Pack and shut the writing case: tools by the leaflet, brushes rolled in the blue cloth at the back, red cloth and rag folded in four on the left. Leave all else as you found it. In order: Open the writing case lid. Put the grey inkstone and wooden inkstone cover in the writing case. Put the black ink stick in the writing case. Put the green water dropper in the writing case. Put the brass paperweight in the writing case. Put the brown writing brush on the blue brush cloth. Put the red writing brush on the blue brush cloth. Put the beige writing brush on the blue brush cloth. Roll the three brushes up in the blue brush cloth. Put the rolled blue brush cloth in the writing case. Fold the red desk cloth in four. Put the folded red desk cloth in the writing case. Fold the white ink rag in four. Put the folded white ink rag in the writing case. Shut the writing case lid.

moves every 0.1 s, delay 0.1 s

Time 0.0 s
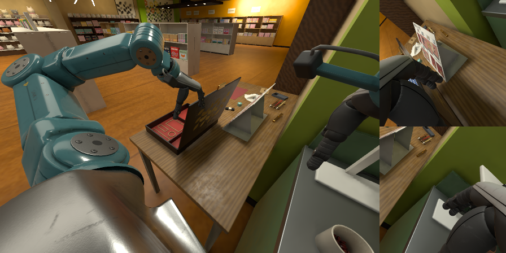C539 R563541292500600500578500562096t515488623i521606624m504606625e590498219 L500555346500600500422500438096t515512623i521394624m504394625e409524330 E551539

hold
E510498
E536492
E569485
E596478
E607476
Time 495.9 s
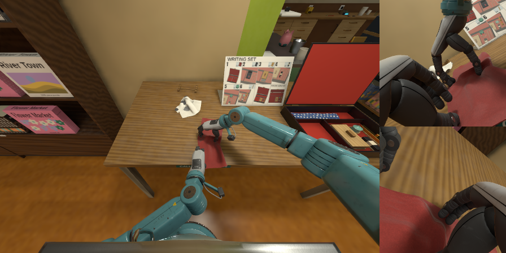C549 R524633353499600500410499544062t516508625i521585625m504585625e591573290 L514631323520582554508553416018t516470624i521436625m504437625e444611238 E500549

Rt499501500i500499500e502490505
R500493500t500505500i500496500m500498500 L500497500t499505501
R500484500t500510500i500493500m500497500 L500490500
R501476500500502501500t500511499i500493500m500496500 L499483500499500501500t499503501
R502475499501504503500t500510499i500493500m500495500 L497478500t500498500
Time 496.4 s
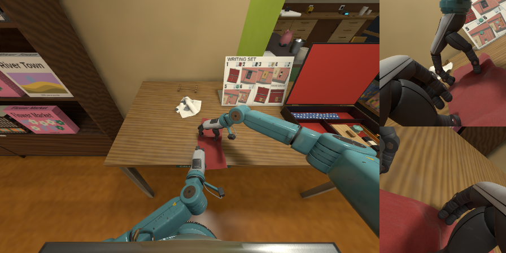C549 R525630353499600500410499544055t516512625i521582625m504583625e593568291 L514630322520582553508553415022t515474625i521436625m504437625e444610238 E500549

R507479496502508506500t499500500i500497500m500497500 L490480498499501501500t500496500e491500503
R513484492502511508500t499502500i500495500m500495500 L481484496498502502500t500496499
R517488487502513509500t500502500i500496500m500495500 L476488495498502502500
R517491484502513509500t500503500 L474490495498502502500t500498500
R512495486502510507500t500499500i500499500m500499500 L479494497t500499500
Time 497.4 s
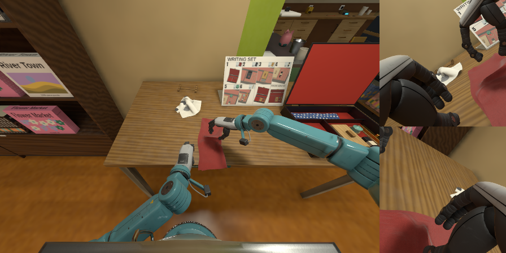C549 R532619347483598508426482564036t515521624i521571625m504574625e610567279 L502619320518585549503550413018t515470624i521436625m504437625e433610237 E500549

R501500494502504502500t500499500m500498500 L491498501499500500500
R501501488503508504500 L485497502498500501500
R501501484505510505500 L480496502
R500501481506512505500 L476495502498500502500
R500502480506513506500 L474495502497500502500
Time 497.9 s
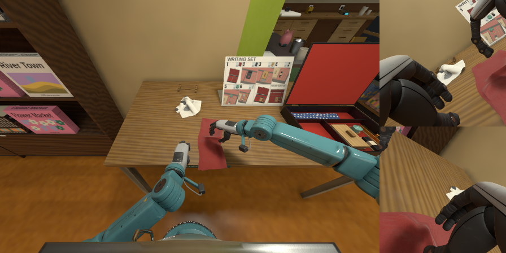C549 R532619343480597514433476570035t515522624i521571625m505572625e613569273 L496618321517586548502548412018t515470624i521436625m504437625e429610237 E500549

R500502478507514507500 L472494503e477495504
R501503478507514506500 L471494503498500501500e475494505
R501503478507514506500 L471494503497500502500e477493504
R500503479507514506500 L472494504497500502500e478492503
R500504478507514507500 L472494503497499502500e477491503
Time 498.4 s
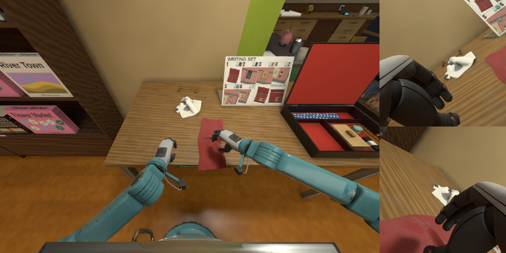C549 R532620332474592531456460580035t515522624i521572625m505572625e615582255 L481615322515589544501544410018t515470624i521436625m504437625e417607239 E500549

R499505478507514506500 L471494503497499502500
R499505477508514506500 L471494503497500502500
R498506477511513505500e473525447 L471494503
R495508477513511504500 L472494503498500501500
R491511477514510503500 L472495503497499502500
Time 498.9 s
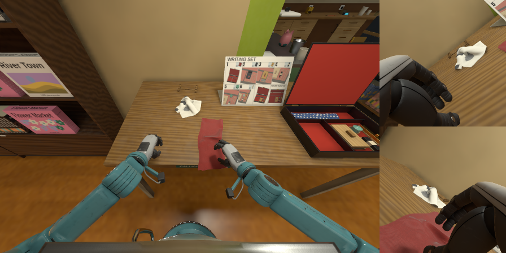C549 R532622321474582550482445581035t515522624i521572625m505572625e605596230 L466612323512591539500540408018t515470624i521436625m504437625e404602240 E500549

R489513478513510502500 L473494503497499502500
R489514479512509501500e443507446 L475495503498500501500
R489514481510508500500e457501463 L479496502498500501500
R490512485508506500500e475499481 L483497502498500501500
R491507489507504501500e488500493 L488497502499500501500
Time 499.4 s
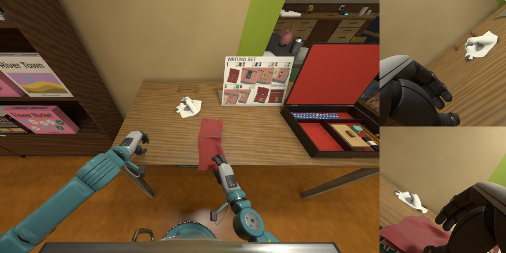C549 R527627310481568571497428569035t515521624i521572625m505572625e579602202 L452609325510593535499535406018t515470624i521436625m504437625e393595240 E500549

Re496500498 L493498501
R498501498
R500500500
hold
hold
